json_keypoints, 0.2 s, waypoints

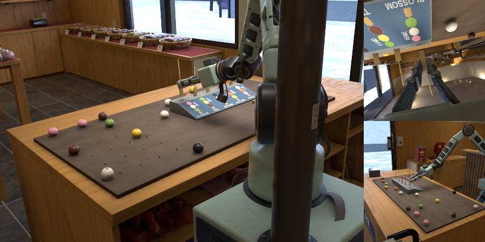R 658 -283 118, 93 8 -35, -10 99 -5, 14. Base. Camera -352 532 468, 74 -58 -35, -63 -77 -5
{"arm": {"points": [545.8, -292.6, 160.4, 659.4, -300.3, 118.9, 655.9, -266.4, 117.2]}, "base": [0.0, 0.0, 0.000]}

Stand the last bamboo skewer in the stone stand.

{"arm": {"points": [543.6, -293.7, 150.6, 657.8, -303.2, 112.1, 656.4, -273.7, 112.0]}, "base": [-0.1, -0.2, 0.000]}
